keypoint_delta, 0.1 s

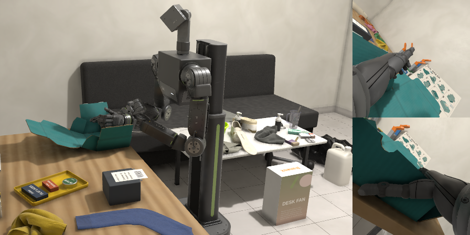R -330 704 1922, -46 86 -22, -78 -51 -35, 81, tips 84 -15 66, 22 120 81, 3 128 86, -15 121 82, -32 104 71. L -329 566 1736, -99 -13 -2, -4 15 99, 0, tips 54 -81 67, 20 -68 89, 4 -71 93, -11 -66 89, -27 -59 78. Base. Camera 1499, 1 31 95, 100 -3 0

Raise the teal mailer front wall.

R500510498495499501496496502t502501498i500500500m500500500 L498512500500500500500500500t500500499i500500500m500500500r500500500l500501499
